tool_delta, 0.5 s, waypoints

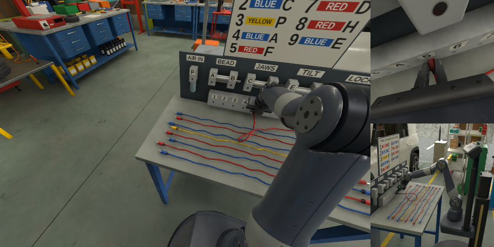R 360 475 544, 20 82 53, 94 -1 -34, 16. Base. Camera 531, 0 73 69, 100 0 0

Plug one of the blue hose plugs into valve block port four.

R499500499500500500512 B500500500
